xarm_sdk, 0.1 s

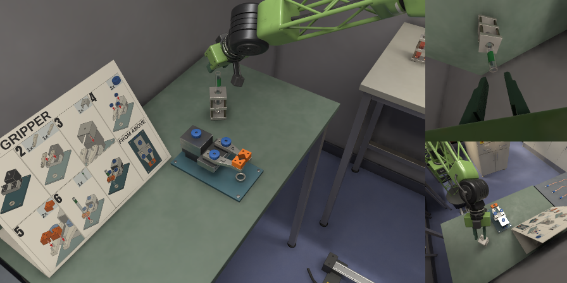R 1148 -177 172, 48 -38 -79, 63 78 0, 32. Base. Camera 821 670 844, 26 -63 -73, -93 -36 -1
arm.set_servo_cartesian([1148.2, -176.7, 172.4, 179.9, 37.6, 140.9])
arm.set_gripper_position(265)
base.move(0.0, 0.0, 0.0)

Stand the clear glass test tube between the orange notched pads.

arm.set_servo_cartesian([1148.3, -177.2, 167.4, 179.9, 37.6, 140.9])
base.move(-0.1, 0.0, 0.0)
